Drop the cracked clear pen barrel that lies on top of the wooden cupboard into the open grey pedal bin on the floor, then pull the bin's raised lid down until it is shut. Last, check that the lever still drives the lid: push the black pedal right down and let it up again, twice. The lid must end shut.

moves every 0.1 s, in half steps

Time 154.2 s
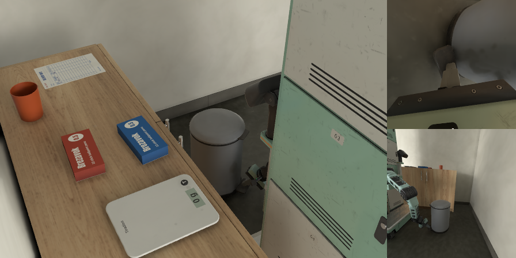C540 R551891614444576532433435537000e605765613

R500492500
hold
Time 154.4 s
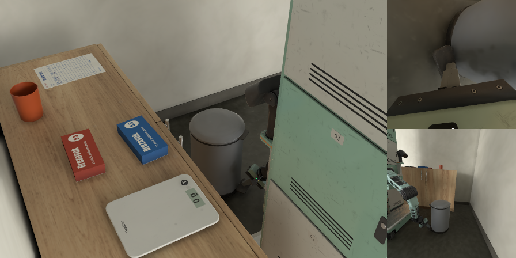C540 R551890614444576532433436537000e605764613

hold
hold
R507486495
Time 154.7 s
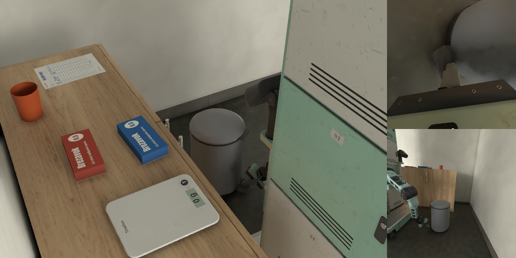C540 R551890614444577532433436537000e605764613

R516470491
R531446483
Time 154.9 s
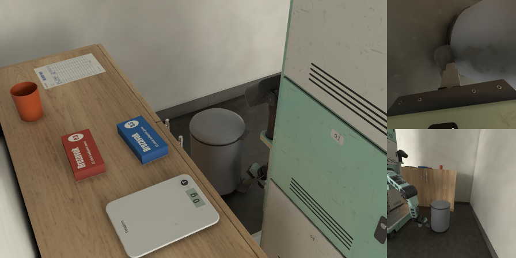C540 R553887613444576532433436537000e606762614

R541426477500500500540e523436520
R545412476500500500540e527424521
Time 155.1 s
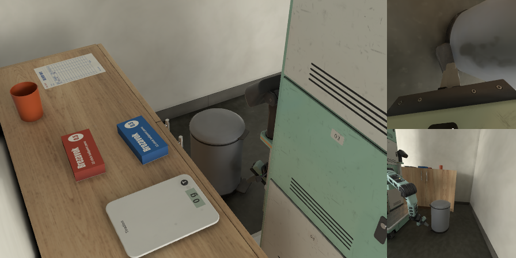C540 R557880611444577532433436537000e608755616

R543406475500500500540e529416520
R538410479500500500540e530424514
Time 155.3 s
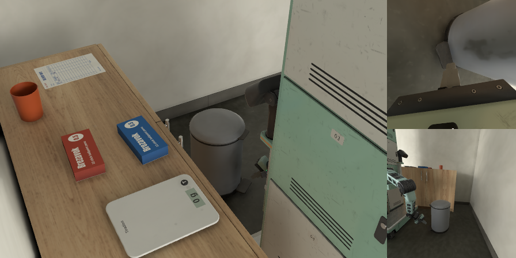C540 R562870608444577532433436537000e611747618

R530420481500500502540e525434509
R521444487500500502540e515452505
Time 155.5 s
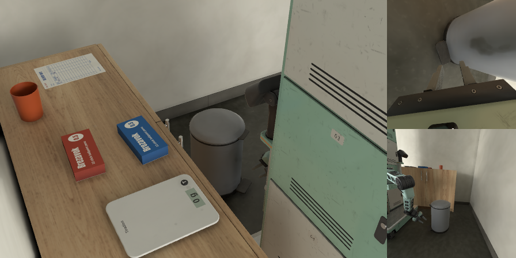C540 R565862606444576532433436537040e614739619

R514464492500500500540e510470502
R505482497500498500540
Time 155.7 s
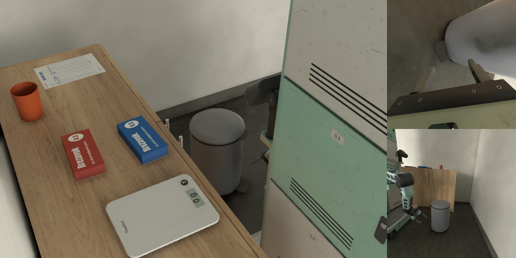C540 R566858606444576532433436538080e615736620

R500494498500500500530
R500498500
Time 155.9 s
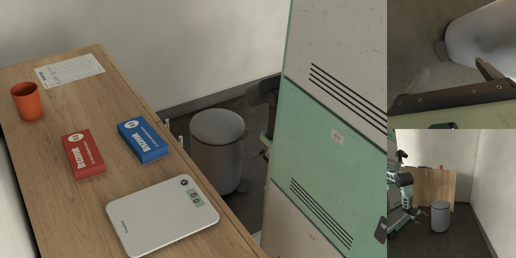C540 R567857605444576531433436537110e615735620

hold
hold
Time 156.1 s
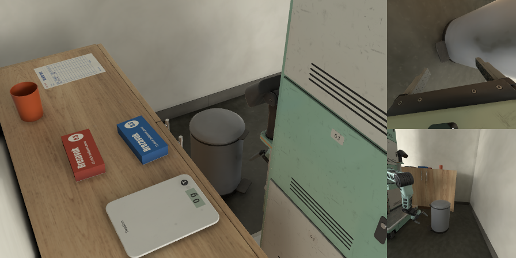C540 R567857605444577532433436538110e615735620

hold
hold
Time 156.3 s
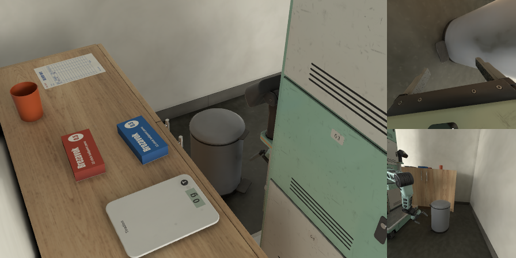C540 R567857605444576532433436538110e615735620

hold
hold
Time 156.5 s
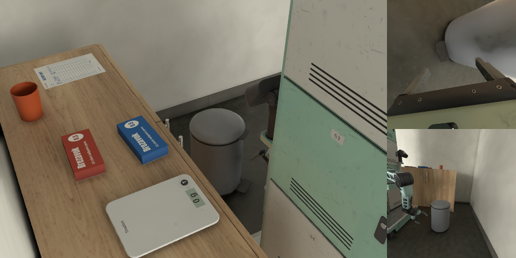C540 R567857605444576532433436538110e615735620

hold
hold
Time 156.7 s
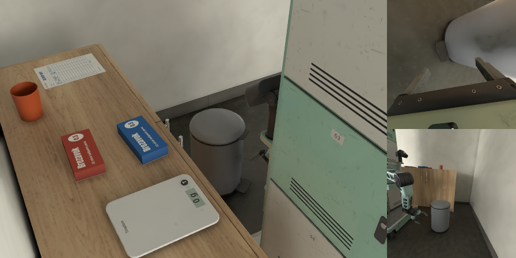C540 R567857605444576532433436538110e615735620

done
